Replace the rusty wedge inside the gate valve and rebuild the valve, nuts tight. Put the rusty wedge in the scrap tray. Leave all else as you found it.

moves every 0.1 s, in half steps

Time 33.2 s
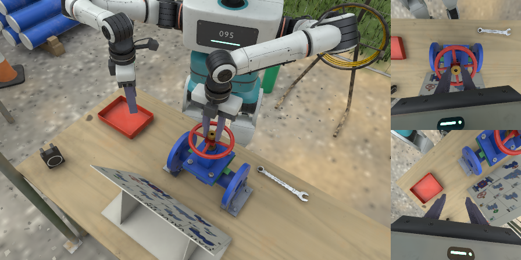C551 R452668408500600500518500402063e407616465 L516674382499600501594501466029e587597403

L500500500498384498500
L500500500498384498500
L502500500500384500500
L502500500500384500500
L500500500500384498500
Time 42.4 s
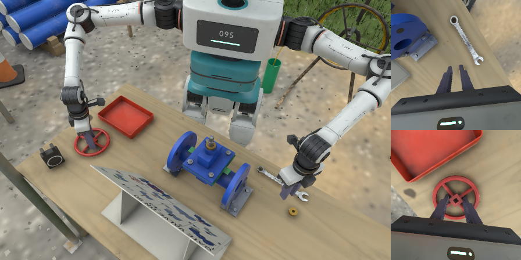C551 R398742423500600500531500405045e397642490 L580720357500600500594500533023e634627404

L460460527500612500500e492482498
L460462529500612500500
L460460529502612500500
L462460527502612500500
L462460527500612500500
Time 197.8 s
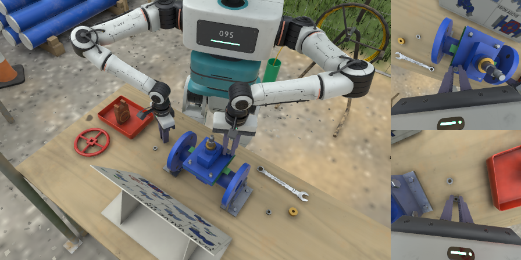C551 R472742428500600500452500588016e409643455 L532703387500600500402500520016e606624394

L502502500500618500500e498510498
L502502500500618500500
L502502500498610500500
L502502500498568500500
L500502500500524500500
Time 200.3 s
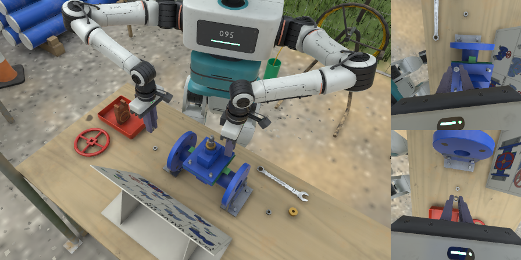C551 R462713419500600500442500418016e405626464 L533701387500600500459500409023e606619395

R482468484500394502500 L500500500500382500500
R482468484500394500500 L500500500500382500500
R482468484500392500500 L500500500500382502500e494484504
R482468482500392500500 L500500500500382502500
R482468484500392502500e500490504 L500500500500382500500
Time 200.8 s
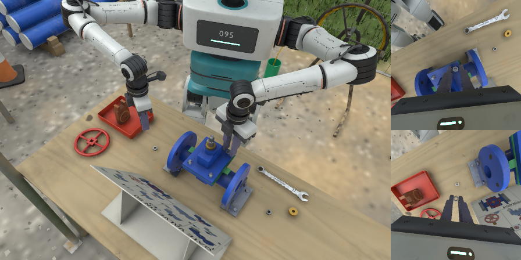C551 R457703414501600500548500412016e404625467 L533701387500600500572500431023e605614396

R482468484500392502500e500490504 L500500500500382500500
R482468484500394500500e500492504 L500500500500382500500
R484468482500394500500e500496502 L500500502500382500500
R482468482500392502500e502496498 L500500498500382500500
R482468484500392502500e502496498 L500500500500382500500
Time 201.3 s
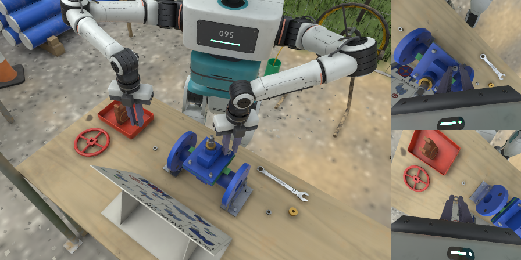C551 R452694410500600500600500494016e404623468 L533701387500600500594500535023e603609397

R484470484500400500500e500494502 L500500500500386500500
R490482490500438500500 L498508502500416500500
R498494496500478500500 L496514500500450500500e486490502
R500500500 L496510498500476500500
L498502500500492500477
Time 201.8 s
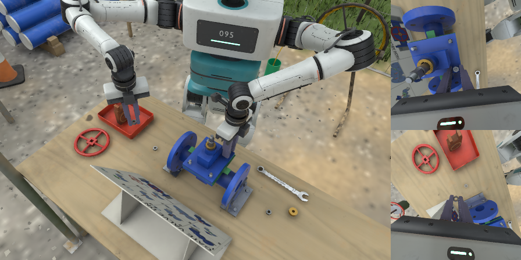C551 R450691408500600500595500532016e404622467 L532703387500600500561500579023e600606399

hold
hold
hold
hold
hold
L502500500500510500500
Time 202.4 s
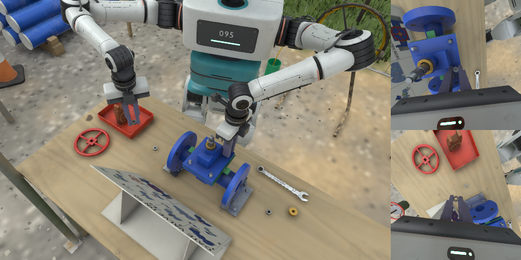C551 R450691408500600500595500531016e404622468 L532703387500600500561500579016e600606399

L500500500500550500500
L500500500500594500500
L500500500500614500500
L502500500500618500500
L502500500500618500500
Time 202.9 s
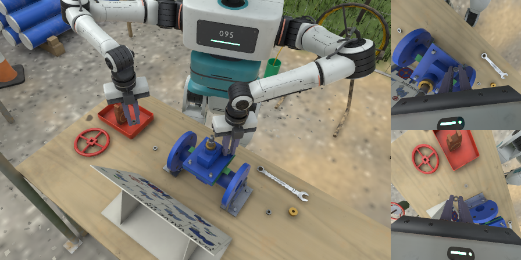C551 R450691408500600500595500531016e404622468 L532703387500600500600500510016e603611397

L500500500500618500500e504516496
L500500500500618500500
L500500500500618500500
L500500500500618500500
L500500500500618500500e504512496
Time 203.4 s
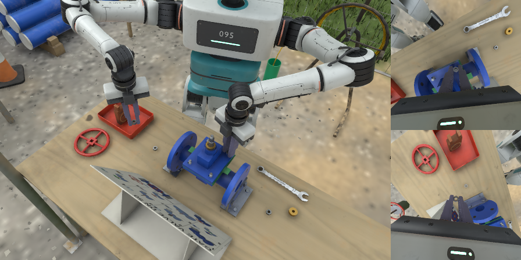C551 R450691408500600500595500531016e404622468 L532703387500600500562500421016e604616395

L500500500500618500500
R500502500500498500500 L500500500500618500500
L500500500500618500500
L500500500500618500500e504512498
L500500500500618500500
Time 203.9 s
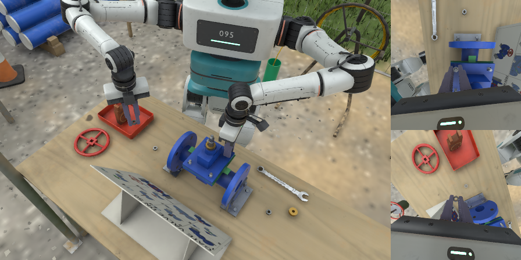C551 R450691408500600500595500532016e404622468 L532703387500600500447500416016e605620394

R500498500 L500500500500618500500
L500500500500618500500e502510498
L500500500500618500500
L500500500500618500500
L500500500500618500500e506506500
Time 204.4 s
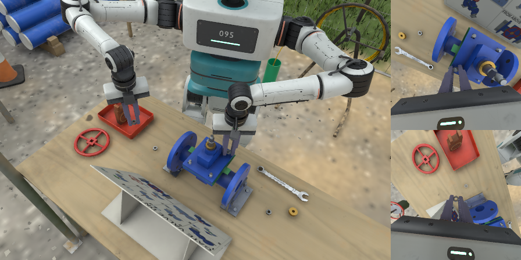C551 R450691408500600500595500532016e404622468 L532703387500600500401500511016e606624394

L500500500500618500500
L502500500500610500500
L502500500500570500500
hold
hold
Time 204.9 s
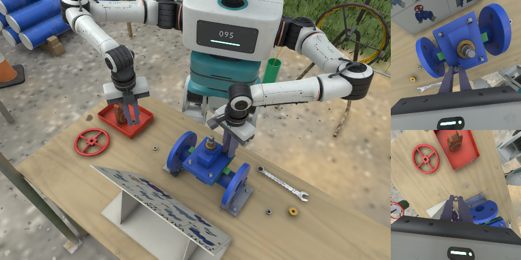C551 R450691408500600500595500532016e404622468 L532704387500600500435500576016e606626393

L502500500500500500500
hold
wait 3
R500500502
hold
hold
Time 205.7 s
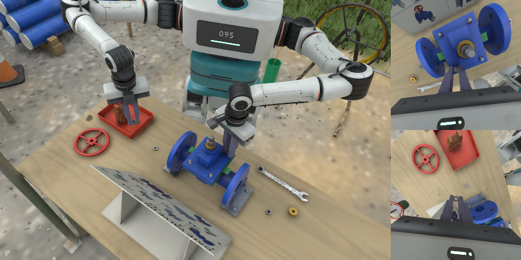C551 R450691408500600500595500532016e404622468 L532704387500600500436500577016e606626393

R502500500
hold
hold
R500500500 L502500500500498500510
L502500500500498500507
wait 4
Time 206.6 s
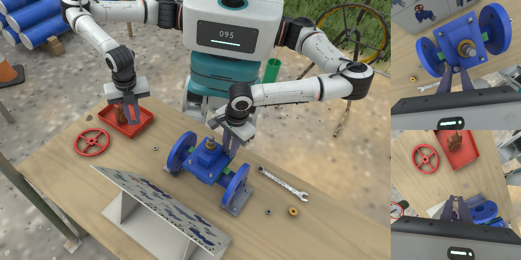C551 R450691408500600500595500532016e404622468 L532704387500600500435500576023e606626394

L500496500500490500500
L502490500500470500500
L504488500500442500500e504482504
L502492500500410500500
L500498500500390500500
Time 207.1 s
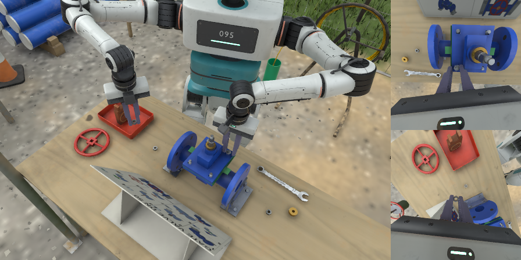C551 R450691408500600500595500532016e404622468 L533702387500600500405500532023e607623394

L500502500500382500500
L500500500500382500500
L500498500500382500500e498480504
L500500500500382500500
L500500502500382500500
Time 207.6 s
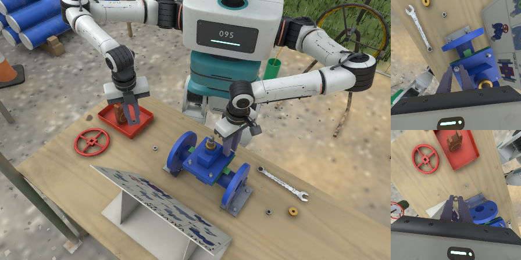C551 R450691408500600500595500532016e404622468 L533702387500600500422500437023e606619395

L500500500500382500500
L500500500500382500500
L500500500500382500500e496482504
L500500500500382500500
L498500500498382500500
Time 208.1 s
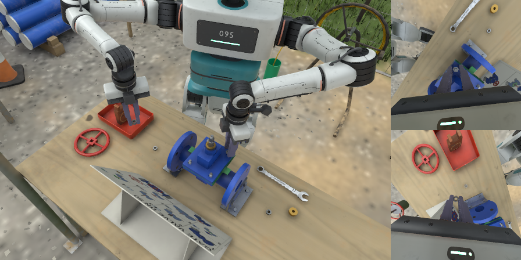C551 R450691408500600500595500532016e404622468 L533702387500600500533500406023e605616395

L500500500498382500500e496480506
L500500500500382502500
L500500500500382500500
L500500500500382500500e492478506
L500500500500382500500
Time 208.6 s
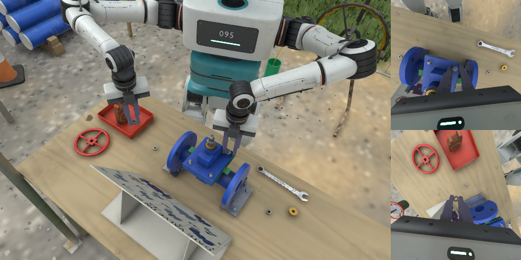C551 R450691408500600500595500532016e404622468 L533702387500600500599500488023e603611397

L500500502500382500500
L500500500500382500500
L500500500500382500500e488472510
L500500500500382500500
L498502500500400500500
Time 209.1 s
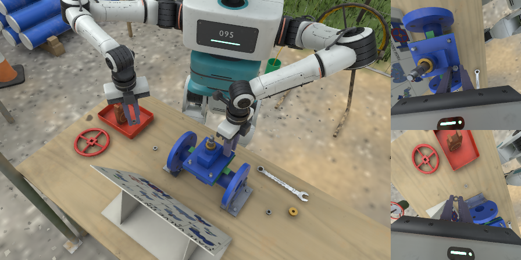C551 R450691408500600500595500532016e404622468 L533702387500600500563500578023e601604399

L498510500500432500500
L496512500500464500500
L498506500500486500500
L500500500500498500477
hold
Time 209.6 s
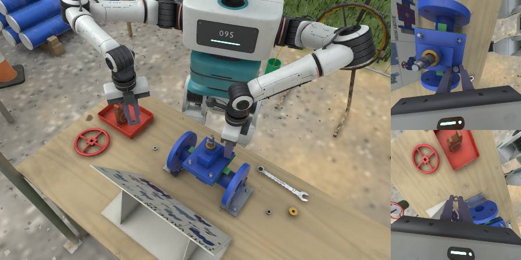C551 R450691408500600500595500532016e404622468 L532703387500600500534500594023e599603400

L500500500500500500500
hold
hold
hold
L500500500500528500500
L500500500500574500500
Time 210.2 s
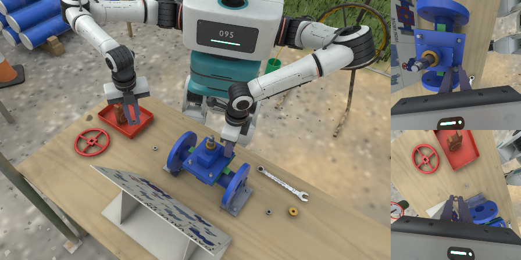C551 R450691408500600500595500532016e404622468 L532703387500600500541500591016e599604399

L500500500500606500500
L500500500500616500500
L500500502500618500500e508520494
L500500502500618500500
L500500502500618500500
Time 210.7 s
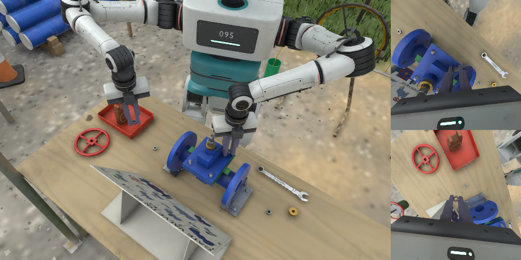C551 R450691408500600500595500532016e404622468 L532703387500600500600500508016e602610397

L500500502500618500500
L500500502500618500500e506518494
L502500502500618500500
L502500502500618500500
L502500500500618500500e502516496
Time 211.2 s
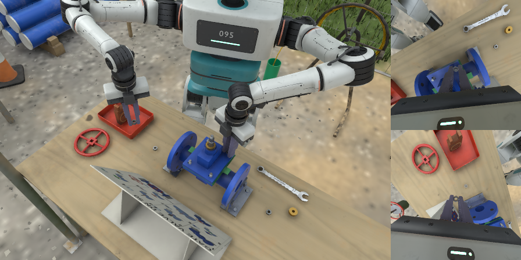C551 R450691408500600500595500532016e404622468 L532704387500600500551500414016e604616395

L502500500500618500500
L502500500500618500500
L502500500500618498500e502514496
L502500500500618500500
L502500500500618500500
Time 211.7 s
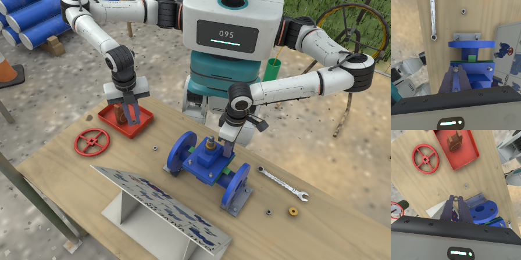C551 R450691408500600500595500532016e404622468 L532704387500600500445500416016e605620394

L502500500500618500500e498510498
L502500500498618500500
L502500498498618500500
L502500498500592498500
L502500498500544498500
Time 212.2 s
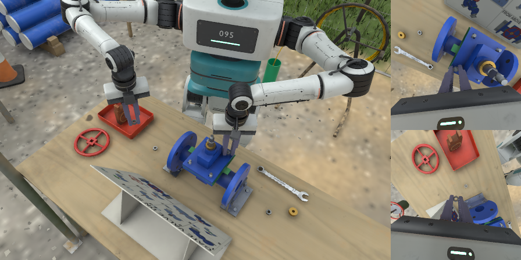C551 R450691408500600500595500532016e404622468 L532704387500600500400500505016e606623394

hold
hold
L500500498500498500510
L500500498500498500507
hold
hold
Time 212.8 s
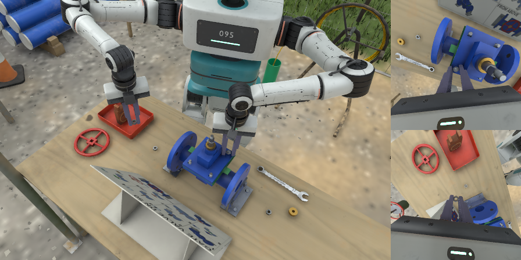C551 R450691408500600500595500532016e404622468 L532704387500600500401500510025e606624394

L500500500
hold
L500500502500496500500
L502494500500480500500e498490502
L504488500500460500500
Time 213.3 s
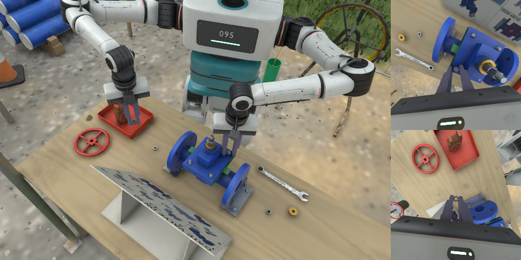C551 R450691408500600500595500532016e404622468 L532703387500600500400500499023e606623394

L504490500500428500500
L502496500500400500500
L500500500500388500500e496482504
L500500500500386500500
L500498500500388500500
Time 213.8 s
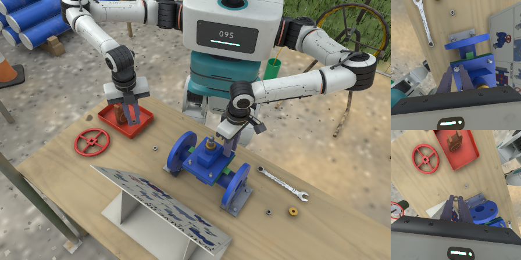C551 R450691408500600500595500532016e404622468 L533702387500600500443500418023e606619395

L500500500500388500500
L500500500500386500500e494482504
L498500500500386500500
L500500500500386500500
L500500500500386500500
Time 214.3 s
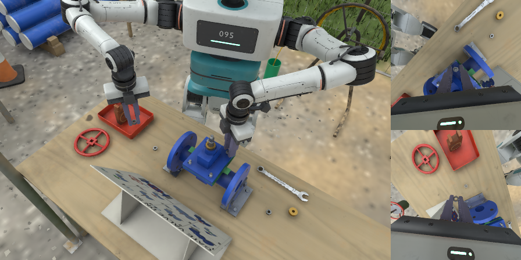C551 R450691408500600500595500532016e404622468 L533702387500600500545500411023e605615396

L500500500500386500500e496478506
L500500500500386500500
L500500500500388500500
L500500500500388500500
L500500500500386500500
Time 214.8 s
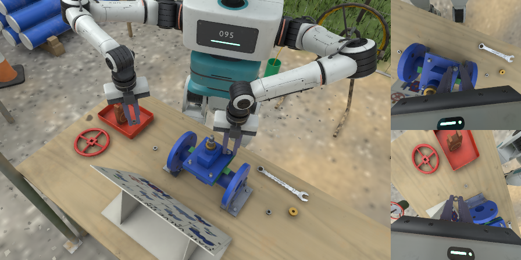C551 R450691408500600500595500532016e404622468 L533702387500600500599500487023e603610397

L500500500500386500500e488474508
L500500500500386500500
L500500500500392500500
L498506500500418500500
L496510500500450500500
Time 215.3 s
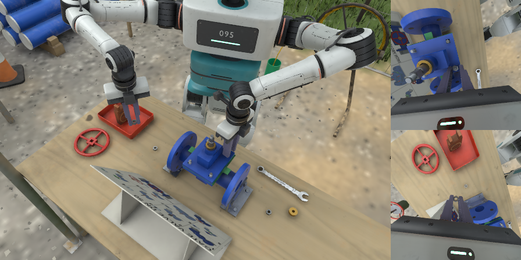C551 R450691408500600500595500532016e404622468 L532703387500600500563500578023e601605399

L498508500500476498500
L498504500500494500477
hold
hold
hold
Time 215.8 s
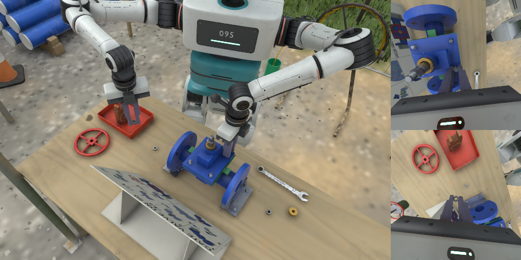C551 R450691408500600500595500532016e404622468 L532704387500600500558500581016e600605399

L500500500500508500500
L500500500500548500500
L500500500500592500500
L500500500500612500500
L500500500500614500500e508518494
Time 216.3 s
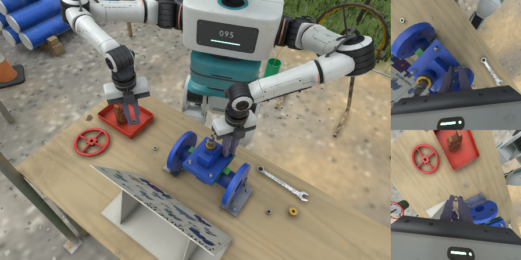C551 R450691408500600500595500532016e404622468 L532704387500600500597500526016e601609397

L500500502500614500500
L500500502500616500500
L500500502500616500500
L502500502500616500500
L502500500500616500500e506510498
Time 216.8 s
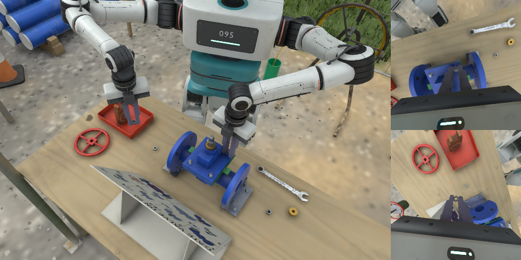C551 R450691408500600500595500532016e404622468 L532704387500600500567500426016e603614396

L502500500500616500500
L502500500500616500500
L502500500500614500500
L502500500500614500500
L502500500500616500500e504510498
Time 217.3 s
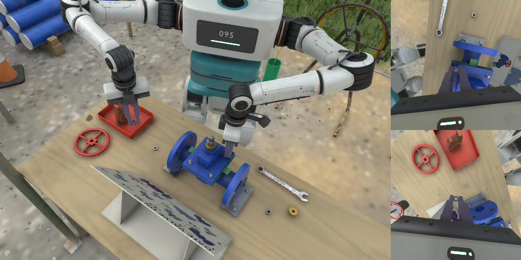C551 R450691408500600500595500532016e404622468 L532704387500600500466500406016e605619395

L502500500500616500500
L502500500500616500500
L502500500500616500500
L502500500500614500500e500510498
L502500500500614500500
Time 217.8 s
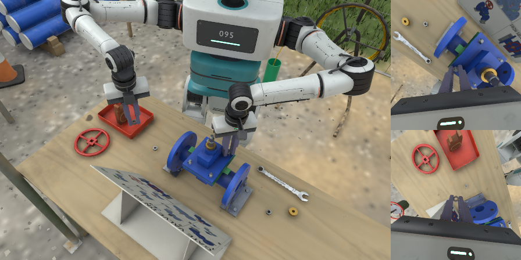C551 R450691408500600500595500532016e404622468 L532704387500600500403500477016e606622394

L502500498500616500500
L502500498500616500500
L500500498498608500500e502502500
L500500500498568500500
hold
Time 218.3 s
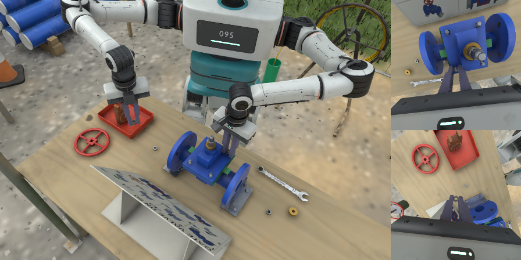C551 R450691408500600500595500532016e404622468 L532704387500600500423500564017e606624394

L500500500500508498500
hold
L500500500500504500500
L500500500500504500510
L500500500500504500506
hold
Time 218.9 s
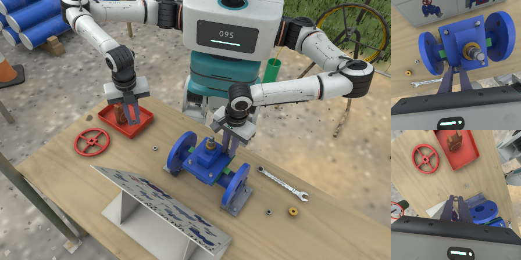C551 R450691408500600500595500532016e404622468 L532704387500600500424500565026e606624394

hold
R506500500 L502496500500500500500
R534500495500492500500 L506478500
R568500489500482500500 L516460498
R592500487500474500500 L542458487500494500500
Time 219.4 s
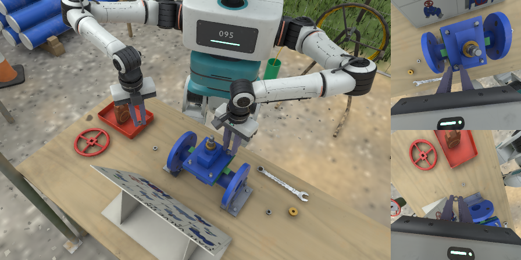C551 R457691407500600500592500538016e407621462 L534699387500600500425500566022e608622395

R606502484498470500500e549482427 L566466473500486500510
R610502484498470500500e559480425 L577486445500472500500
R608500484500470500500 L577508419500460500500
R608502484500468498500 L573534409500456500500
R610502484500468498500 L567556415500458498500
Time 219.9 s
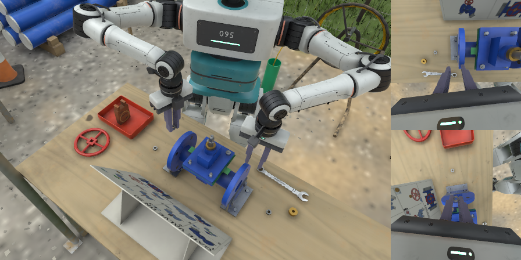C551 R487691403499600500577501563016e423618442 L553698370499600500409499542032e623624399

R610500484500470498500e581494439 L557580431500466498500
R606500486500470498500e583494447 L547598443500472500500
R592500487498474498500 L541606447498474500500
R574502489498480498500 L537606451498476500500
R542500493500488498500 L531592459498482500500e490538494
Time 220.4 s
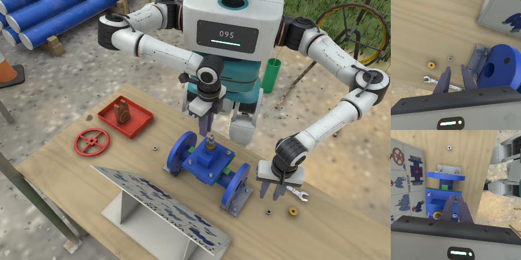C551 R512692399500600500560500580016e444617428 L565721355500600501401500517032e624636398

R514500498 L526572470498486500500
L512538484498492500500
L502512494
L498500498
hold
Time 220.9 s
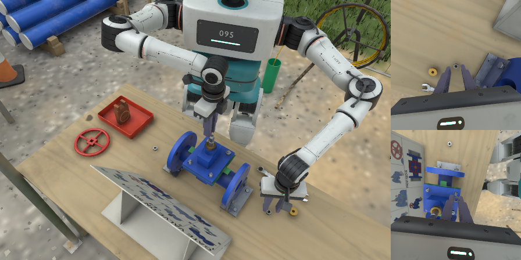C551 R515692399501600500557500582016e446617427 L570734350500600500400500508032e622641397

hold
hold
R500522500 L500516500500498500500
R498542500 L500534500
R498544500 L500538500500498500500
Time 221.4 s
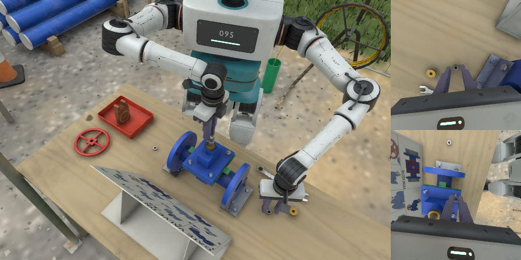C551 R515697399500600500557500582016e446620427 L570739350500600500400500507032e621642397

R500536500 L500530500
R500530502 L502516500
R500522500
R500512500
R500504500500500502500
